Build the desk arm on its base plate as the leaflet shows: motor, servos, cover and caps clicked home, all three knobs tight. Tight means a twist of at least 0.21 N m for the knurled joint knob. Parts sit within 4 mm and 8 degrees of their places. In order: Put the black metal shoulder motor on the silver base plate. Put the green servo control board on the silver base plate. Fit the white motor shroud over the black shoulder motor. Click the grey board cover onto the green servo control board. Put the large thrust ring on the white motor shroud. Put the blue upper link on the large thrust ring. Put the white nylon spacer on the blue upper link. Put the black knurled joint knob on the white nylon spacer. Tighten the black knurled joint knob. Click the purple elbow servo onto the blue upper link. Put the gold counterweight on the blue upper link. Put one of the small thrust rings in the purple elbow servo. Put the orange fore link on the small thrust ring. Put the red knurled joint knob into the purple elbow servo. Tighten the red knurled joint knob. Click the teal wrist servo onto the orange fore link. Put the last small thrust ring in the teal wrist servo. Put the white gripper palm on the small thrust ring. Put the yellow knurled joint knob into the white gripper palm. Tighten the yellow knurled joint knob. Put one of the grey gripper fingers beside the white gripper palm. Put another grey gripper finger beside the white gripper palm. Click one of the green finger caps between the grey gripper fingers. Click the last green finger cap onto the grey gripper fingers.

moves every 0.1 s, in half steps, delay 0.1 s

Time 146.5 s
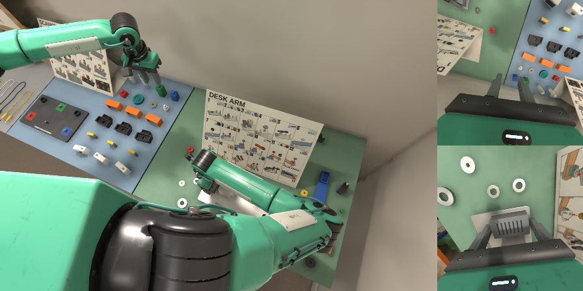C564 R466737319500600500544500590086e540662266 L419665392499600500404499530037e335595358

R498458498500498500500
R494456494500494500472
R479462485500482500500
R462476477500466500500
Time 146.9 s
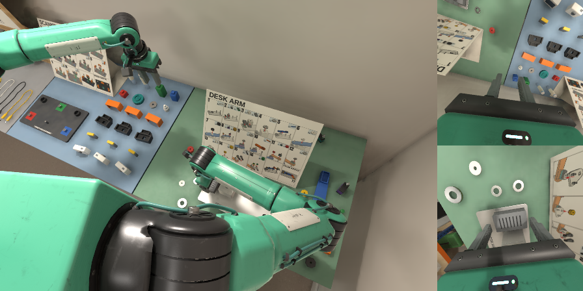C564 R466729318500600500541500591071e542660268 L419665392499600500404499530037e335595358

R443492466500450500500
R431506457500436498500
R420518450500428498500
R418526450500426500500
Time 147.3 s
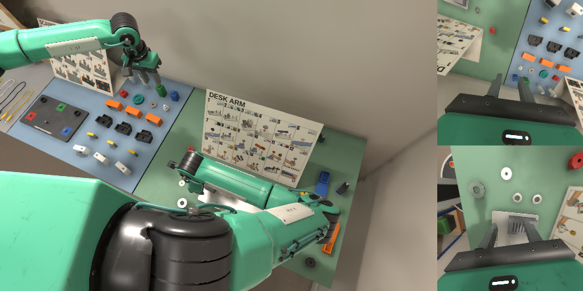C564 R453729311501600500503500600058e536663274 L419665392499600500404499530037e335595358

R422532452500428500500
R431532455500434500500
R443528464500448500500
R460520473500464502500
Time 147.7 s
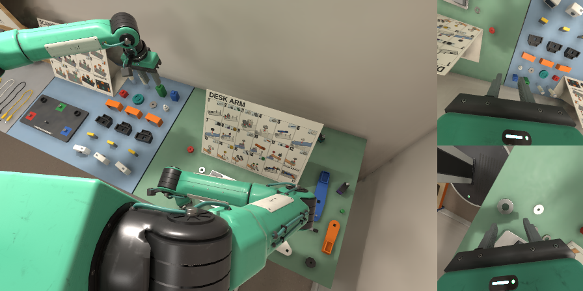C564 R438735302501600500454500589058e526667281 L419665392499600500404499530037e335595358

R479510485500482502500
hold
hold
R500500498
